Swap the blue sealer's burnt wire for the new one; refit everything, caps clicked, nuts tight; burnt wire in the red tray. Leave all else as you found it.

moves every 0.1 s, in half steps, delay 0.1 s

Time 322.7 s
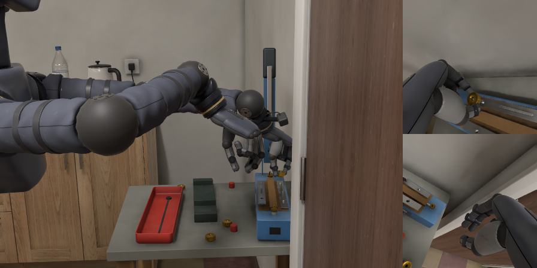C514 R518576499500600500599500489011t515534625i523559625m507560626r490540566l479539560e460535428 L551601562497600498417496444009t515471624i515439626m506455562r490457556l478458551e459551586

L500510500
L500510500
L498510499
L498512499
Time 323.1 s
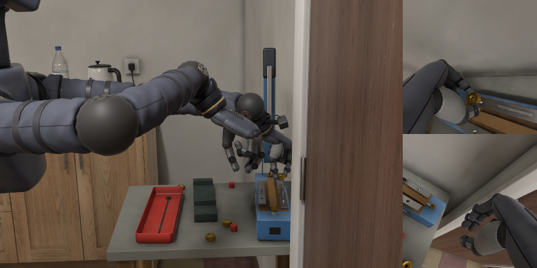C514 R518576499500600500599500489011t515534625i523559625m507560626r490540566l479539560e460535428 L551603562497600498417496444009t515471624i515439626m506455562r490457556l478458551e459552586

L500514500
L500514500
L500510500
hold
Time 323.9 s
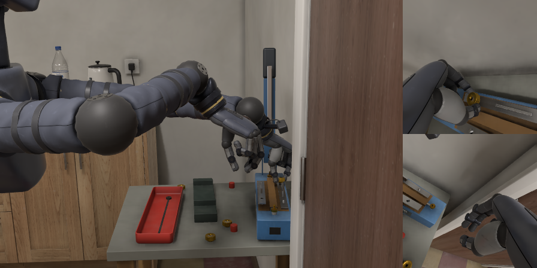C514 R518575499500600500599500489011t515534625i523559625m507560626r490540566l479539560e460535428 L551606562497600498417497444009t515471624i515439626m506455562r490457556l478458551e459554585

L501478498
L498476499
L498484499
hold
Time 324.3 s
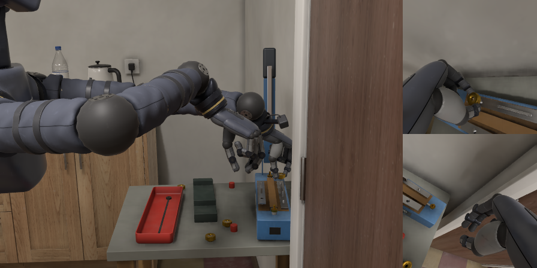C514 R518576499500600500599500489011t515534625i523559625m507560626r490540566l479539560e460535428 L551602562497600498417496444009t515471624i515439626m506455562r490457556l478458551e459552586

L500498500
hold
L500500500
L500504500
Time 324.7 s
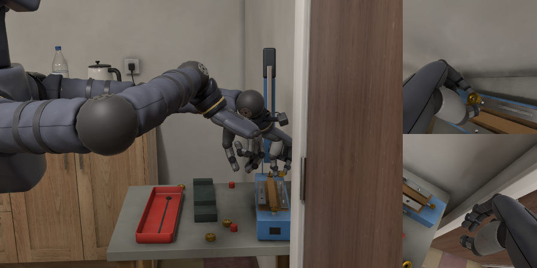C514 R518576499500600500599500489011t515534625i523559625m507560626r490540566l479539560e460535428 L551601562497600498417496444009t515471624i515439626m506455562r490457556l478458551e459551586

L500508500
L500510500
L500510500
L500512500
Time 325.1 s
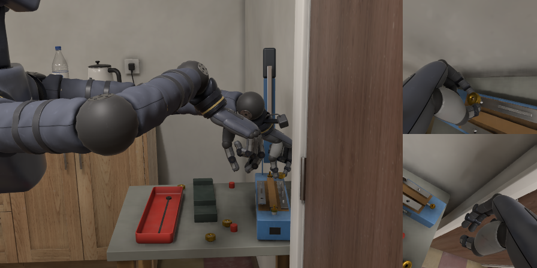C514 R518576499500600500599500489011t515534625i523559625m507560626r490540566l479539560e460535428 L551602562497600498417497444009t515471624i515439626m506455562r490457556l478458551e459552585

L498512499
L498514499
L499514502
L499510502
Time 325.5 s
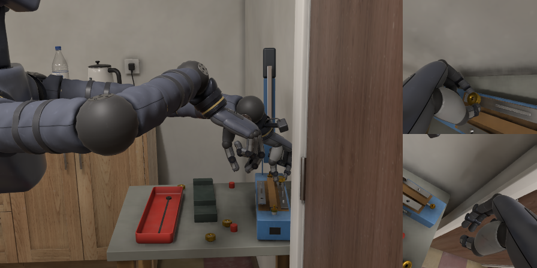C514 R518576499500600500599500489011t515534625i523559625m507560626r490540566l479539560e460535428 L551605562497600498417497444009t515471624i515439626m506455562r490457556l478458551e459554585

Lt503485495i502512496
L502504501502500501500
hold
Lt502484496
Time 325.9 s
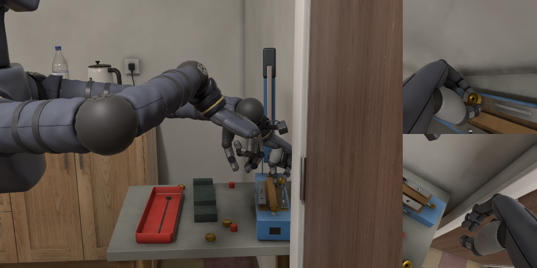C514 R518575499500600500599500489011t515534625i523559625m507560626r490540566l479539560e460535428 L551606562497600498417497444009t516472624i516440625m506455562r490457556l478458551e459554585

L501502503500506500500t502481494i502513495
L502502501500538500500t503478493i503516494e498502547
L503504499499574502500
L501504498499590502500t502479493
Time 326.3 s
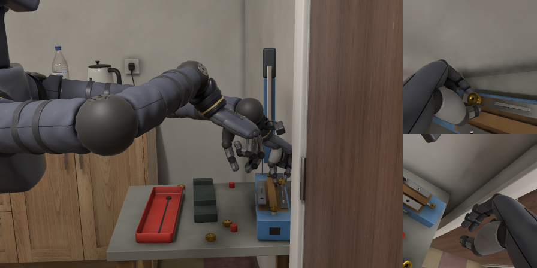C514 R518576499500600500599500489011t515534625i523559625m507560626r490540566l479539560e460535428 L551606562497600499414497449009t516472624i516440625m506455562r490457556l478458551e458554589

L501502498497592501500
L502500496498586499500e496502529
L502494496500580500500
L501492498498558499500
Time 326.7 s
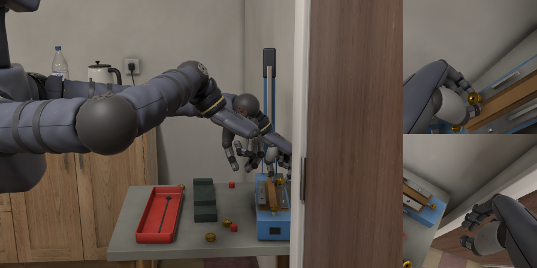C514 R518575499500600500599500489011t515534625i523559625m507560626r490540566l479539560e460535428 L551606562496600501402496519009t518471624i516440625m506455562r490457556l478458551e457556600

hold
L499492497501506498500
Lt500478493
L501494498500500500500t499479493
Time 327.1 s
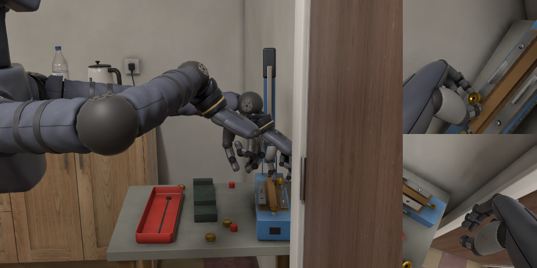C514 R518576499500600500599500489011t515534625i523559625m507560626r490540566l479539560e460535428 L551606562497600502410497544009t517471624i516440625m506455562r490457556l478458551e457556599

Lt500490498i501508498
L498496499t501500500i500499500
L497486501499498497500t501501500i500498500
L494470504498494495500t501502500i500497500
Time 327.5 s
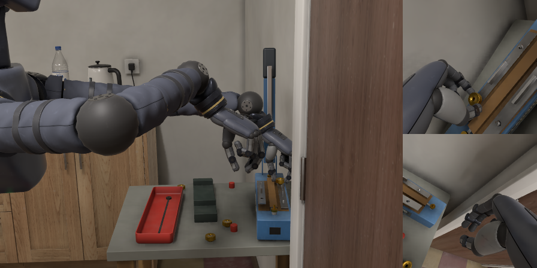C514 R518576499500600500599500489011t515534625i523559625m507560626r490540566l479539560e460535428 L551606562497600502410497544010t517472625i516439625m506455562r490457556l478458551e457556599

L488470512497484488500t500503500i500496500
L480488519495474478500t499502500i500495500m500500502r500502502l500501501
L472500522491470472500t498501500i499496500m500502507r500502506l501502505
L470502521490470469500i499497500m500501508r500500505l500502504
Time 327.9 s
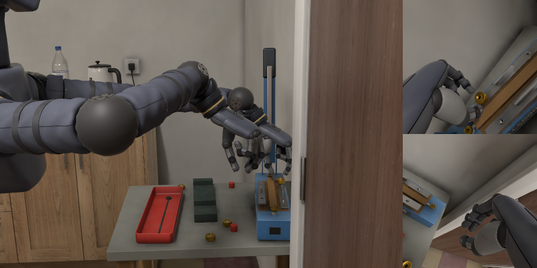C514 R518576499500600500599500489011t515534625i523559625m507560626r490540566l479539560e460535427 L549601564508600500406507533015t518475625i516435625m506455562r490458556l478458551e453557611

L472504518489470471500t498500500m500502508r500501503l501502504
L480502510491476476500m500500505r500500502l500501504e474522537
L491500505m500501503r500500502
L497500501499496497500m500500502r500500502
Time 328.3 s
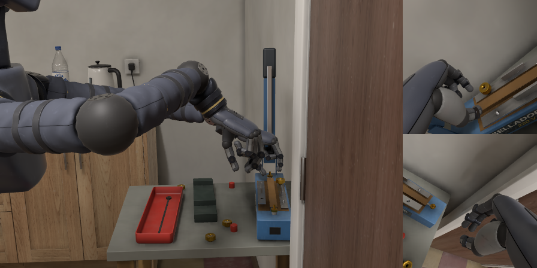C514 R518576499500600500599500489011t515534625i523559625m507560626r490540566l479539560e460535428 L545601568530595497405530512016t515475625i515432625m507457572r490459561l479461556e445563625

L500500500r500500502l501500502
Lm500499501r500500502
Lt501488500
Lt505467492
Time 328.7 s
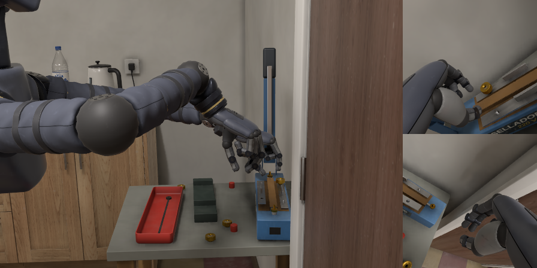C514 R518576499500600500599500489011t515534625i523559625m507560626r490540566l479539560e460535428 L544601568531595497405531510016t515475625i515432625m507457574r490459564l479461559e445563625

Lt508455479
Lt509457472
hold
hold
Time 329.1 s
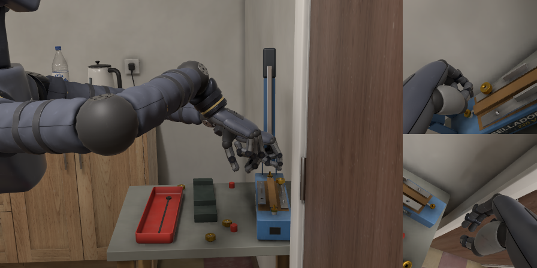C514 R518576499500600500599500489011t515534625i523559625m507560626r490540566l479539560e460535428 L544601568531595497405531510000t523431607i515428626m507456574r490459565l479461560e445563625

hold
hold
hold
hold
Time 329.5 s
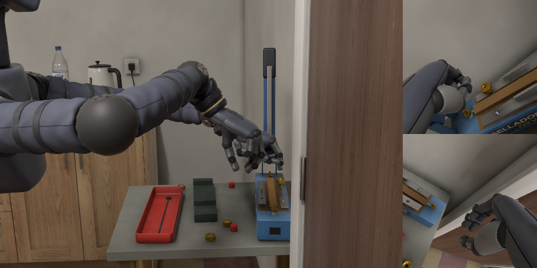C514 R518576499500600500599500489011t515534625i523559625m507560626r490540566l479539560e460535428 L544601568531595497405531510000t526427602i514427626m506456574r490459565l479461560e445563625

hold
L501512498m500501500
L501524498
L501530498
L500526500t499495494
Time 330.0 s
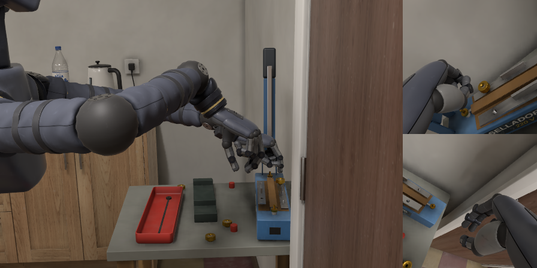C514 R518576499500600500599500489011t515534625i523559625m507560626r490540566l479539560e460535428 L545603568531595497405531510000t526426602i514427626m506456574r490459565l479461560e445564624

L500516496
L500508491
L509502486
L518500484
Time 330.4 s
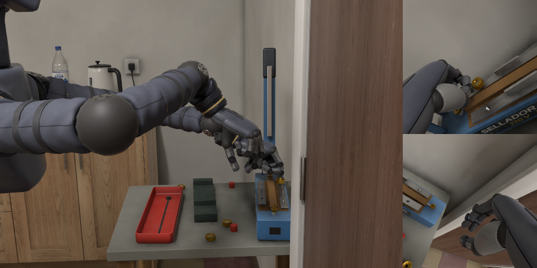C514 R518576499500600500599500489011t515534625i523559625m507560626r490540566l479539560e460535428 L545607566531595497405531510000t526426601i514427626m506456574r490459565l479461560e445566623

L515500476
L506500472
L497498472
L488498474
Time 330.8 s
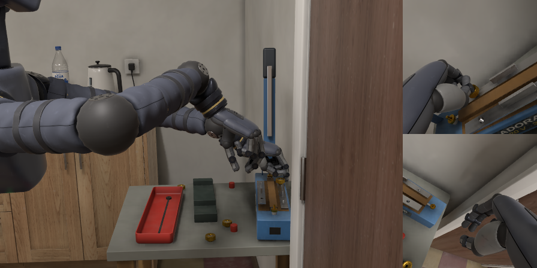C514 R519576499500600500599500489011t515534625i523559625m507560626r490540566l479539560e460535428 L548608562531595497405531510000t526426601i514426626m506456574r490459565l479461560e448567618

L480498477
L473498487
L471500502e490498522
L474500512
